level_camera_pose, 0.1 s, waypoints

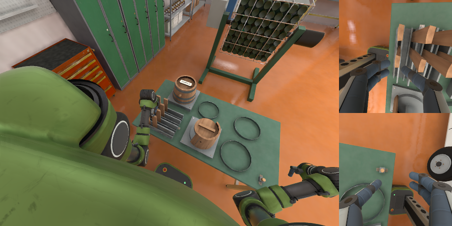R 694 739 -11, 11 94 -33, -26 -30 -92, 59, tips 0 -39 145, 12 37 146, -12 37 146. L -124 771 458, -11 97 -20, 45 22 86, 23, tips 0 21 145, 12 -19 146, -12 -20 147. Base. Camera 1004, 0 86 51, 100 0 0
R673685247511594467474470408059t500500500i500500500m500500500 L469693365489597480545522586023t500500500i500500500m500500500 B500500500

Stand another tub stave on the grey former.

R673685247511594467475470408059 L468703363489598481546522586023t500499500
